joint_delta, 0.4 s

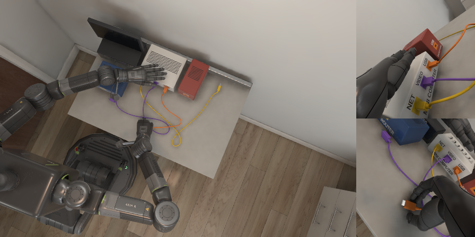R joints 80 87 -108 130 -135 37 -135, 345 -303 15, -2 5 -100, 94 33 -1, 28, tips 15 25 124, 24 69 125, 6 68 125, -10 40 66, -21 39 60. L joints 67 -11 -70 46 70 -29 -22, 582 -249 69, 26 -34 -91, -38 83 -42, 29, tips 55 -104 75, 26 -143 97, 4 -153 102, -18 -145 97, -40 -123 85. Torso joints 314. Base. Camera 271 -523 1363, 14 5 -99, 35 -94 0

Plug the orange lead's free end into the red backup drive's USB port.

R495497498498489496509497t500503500i500498500m500498500r500500499l500500500 L500499500499501500499501t500500500i500500500m500499500r500500500 B500500500
